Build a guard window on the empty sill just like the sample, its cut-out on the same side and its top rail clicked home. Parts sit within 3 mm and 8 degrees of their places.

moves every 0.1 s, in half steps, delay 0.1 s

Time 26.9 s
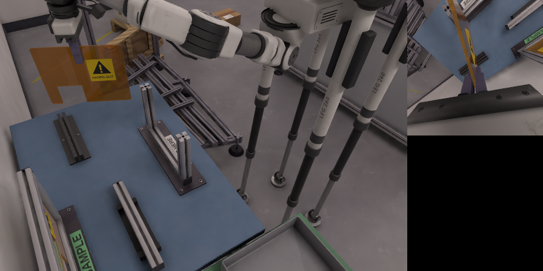C546 R417620433500600497517497402005e500585408

R543468491502442501500
R545472491501442498500e532490481
R548474490501442498500e532498477
R549480488502442501500e541492476
R551484487500442500500e546486479
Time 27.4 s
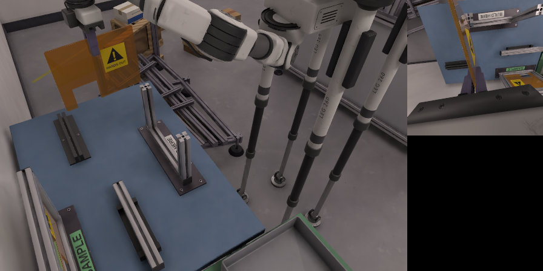C546 R430612430501600498566498425005e509583401

R556488487500442500500e542500473
R558492488500442500500e548502471
R560498487500442500500e559492475
R562500488500444500500e557498475
R562498488502444501500e553508473
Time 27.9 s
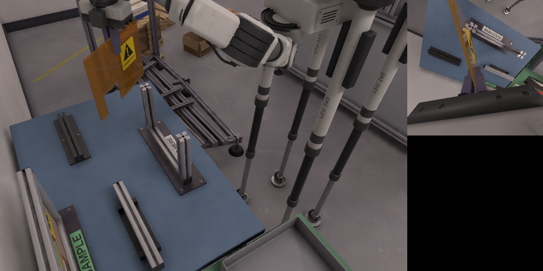C546 R447610427500600498597500476005e526581393

R561500485502442501500
R561500485501442498500
R562500488501442498500e554508480
R560500487500444500500e554512480
R555506485500448500500
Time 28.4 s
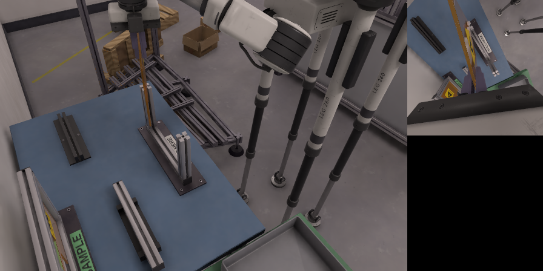C546 R462610424500600499597500525005e539581388

R539518491500464500500
R520528498500482500500
R507522499500492500500
hold
R500498500
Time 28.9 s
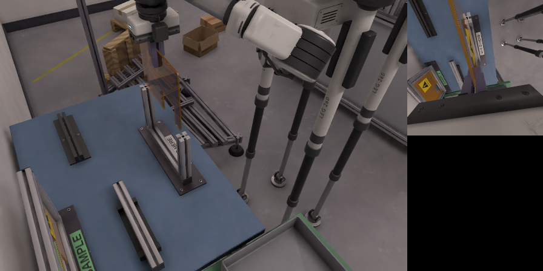C546 R471615421500600499585501552005e549583386

hold
R500500500
R499510502
R499518502
R499518502
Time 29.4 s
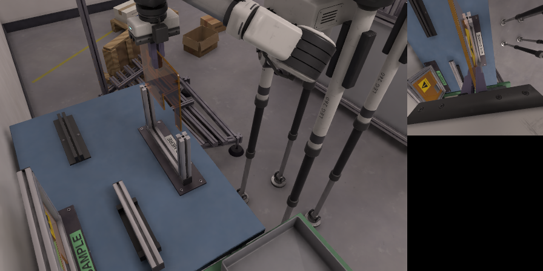C546 R471616422500600499585501552005e549583386

R501516503
hold
R500502500
hold
hold
R500518500
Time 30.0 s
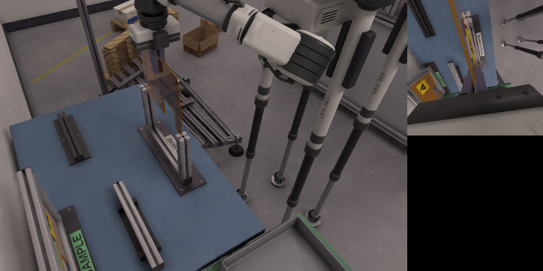C546 R470619422500600499585501552005e549584385

R500540500
R500558500
R501568498
R500572500502500501500e506528487
R500572500
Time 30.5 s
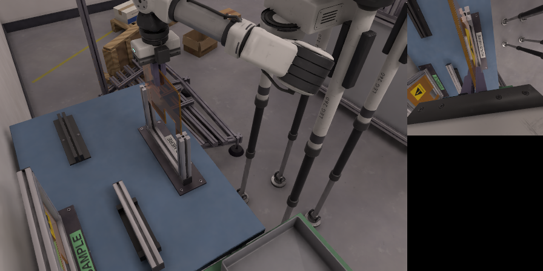C546 R470631422500600499585501552005e550590382

R500572500
R502572501
R500570500
R500566500
R502554501e496520494
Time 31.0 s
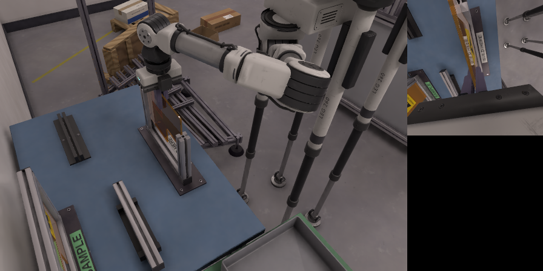C546 R470654421500600499585501552005e550600378

R500538500e499508497
R500526500e499508497
R500518500
R500508500
R502502501
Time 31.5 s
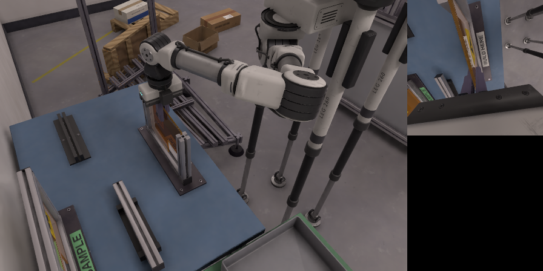C546 R470663421500600499586501552005e549602378

hold
hold
R500504500503500499514
hold
hold
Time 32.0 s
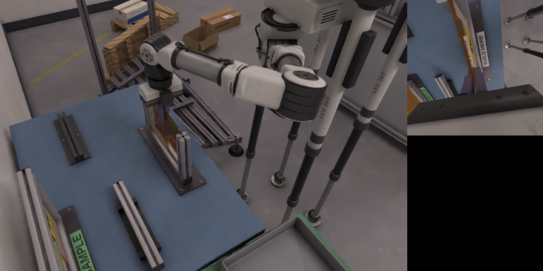C546 R470663421500600499586501552005e549602378

hold
R500494500500500500500
R500476500
R498454499500500500503
R498432490498500499500
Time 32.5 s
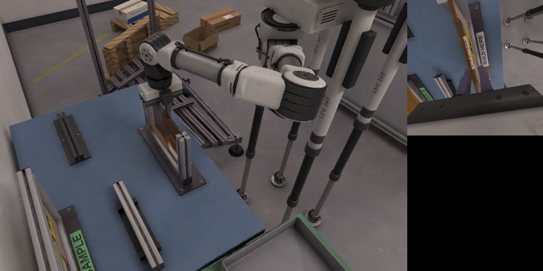C546 R470660421500600499586500552022e549601378

R497422477496500498511
R490444443492500494500e503466512
R483476414486500492511
R478496399484500491500
R480504395482500490509
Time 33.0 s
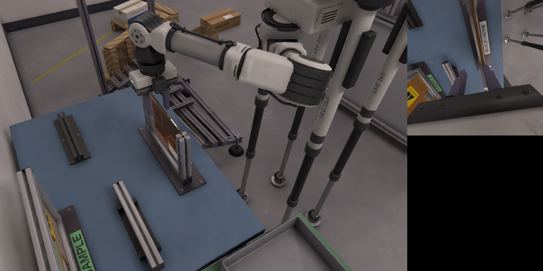C546 R468646410503600493586501552044e550594380

R479514397482500490500
R480526402484500491504e480504500
R480542406486500492500e481512498
R482554411487500494500e478522495
R482564420491500496500e482530492
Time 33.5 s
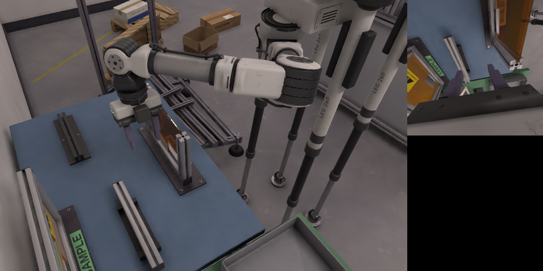C546 R463651383513597480585500552057e545596380

R485574428493500497500e480536491
R486580433493500497500e480540491
R484582436493500497500e477542492
R486580437493502497500e476542494
R486574442494502498500e478542495
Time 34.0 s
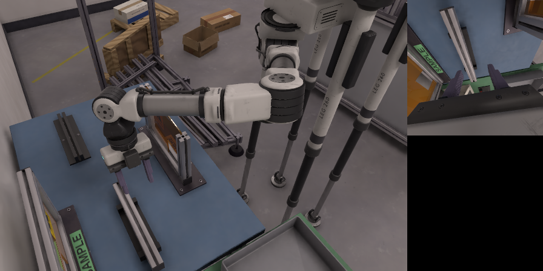C546 R459672361517595473585499553057e538608378

R489560454496500500500e482534496
R491542470496500500500
R496522485
hold
hold
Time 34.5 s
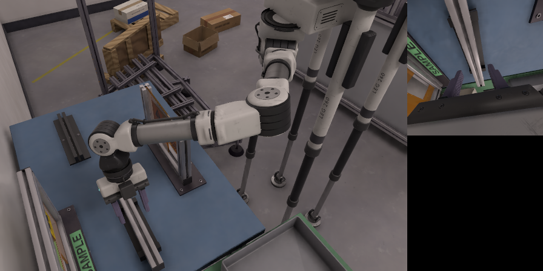C546 R457684352519594470585500552057e535613378

hold
R500520500
R500542500500500500495
R500558500
R500562500500500500491
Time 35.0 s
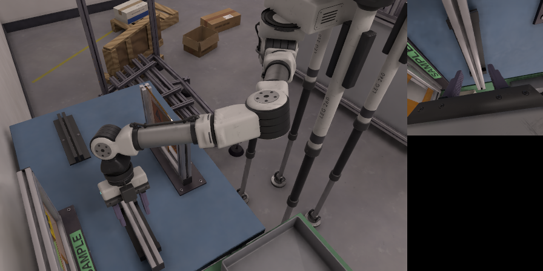C546 R458688352518594470585500552057e535616377

R500552500e494522499
R500538500
R500520500
hold
hold
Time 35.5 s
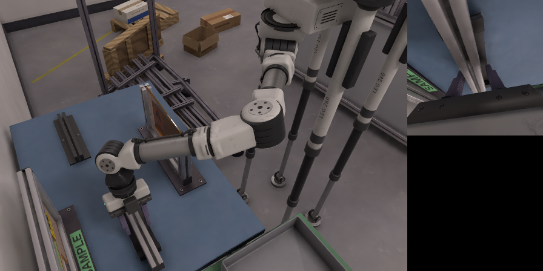C546 R458700352519594470585500552048e533622377

R500500500500500500460
R500500500500500500460
R500500500500500500460
hold
R500500500500500500460
hold
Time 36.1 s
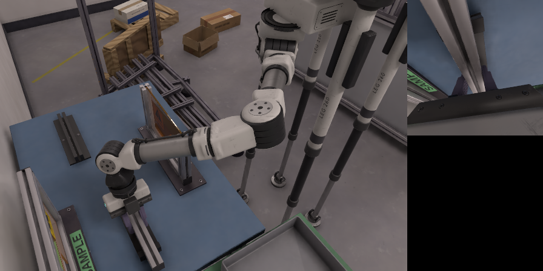C546 R458700352518594470585500552030e534622377

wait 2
R500476500
R500450500
R500422504e510458502
R502408512e509450504
R505400524e513444506
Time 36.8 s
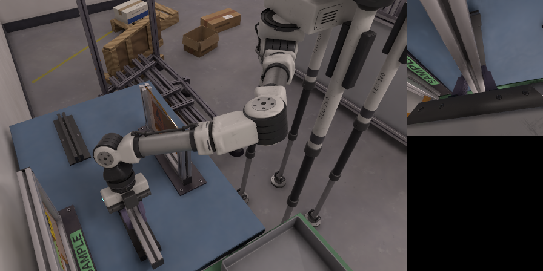C546 R458691352518594470585500552030e535617377

R509400534e512444507
R508400541e513444510
R508400543e512446512
R509400543e511446514
R511402544e511448516
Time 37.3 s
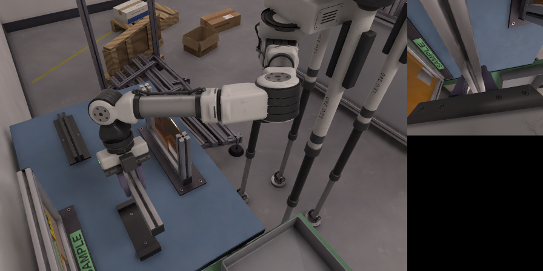C546 R459662363518594470585500552030e539600380

R512408553e510450517
R514416567e510452517
R517436582e508460517
R521456592e507468514
R522476599e503474512
